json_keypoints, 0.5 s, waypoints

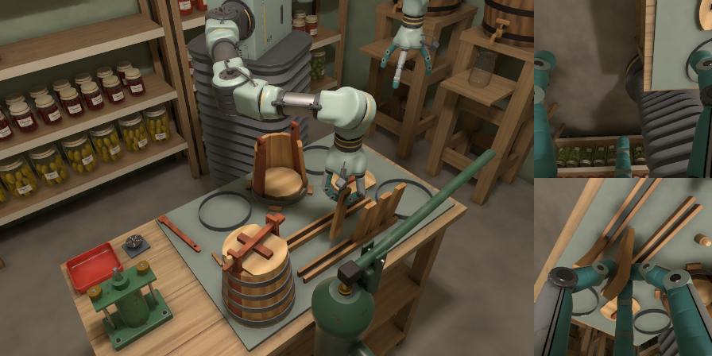R 549 -514 201, 1 -1 -100, -95 30 -1, 9, tips 0 -17 146, 9 7 144, -7 7 144. L 544 27 276, 0 0 -100, 0 -100 0, 142, tips 0 82 147, 71 -41 147, -71 -41 147. Base. Camera 742 -1198 856, -38 66 -65, 88 47 -4
{"right": {"points": [547.5, -512.9, 320.8, 562.4, -517.9, 201.0, 534.8, -509.2, 200.7], "thumb": [0.0, -16.5, 146.4], "index": [8.6, 6.9, 144.1], "middle": [-7.3, 6.8, 143.7]}, "left": {"points": [543.9, 26.7, 396.5, 544.0, -54.3, 276.4, 543.5, 107.8, 276.5], "thumb": [0.0, 82.0, 146.6], "index": [71.1, -41.0, 146.5], "middle": [-71.1, -41.0, 146.5]}, "base": [0.0, 0.0, 0.000]}

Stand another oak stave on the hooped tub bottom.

{"right": {"points": [472.7, -483.3, 324.4, 482.6, -480.4, 204.4, 464.9, -489.7, 204.4], "thumb": [0.0, -2.6, 139.5], "index": [8.6, -3.1, 141.1], "middle": [-8.3, -3.2, 141.7]}, "left": {"points": [543.7, 26.7, 396.5, 543.9, -54.4, 276.5, 543.4, 107.7, 276.4]}}
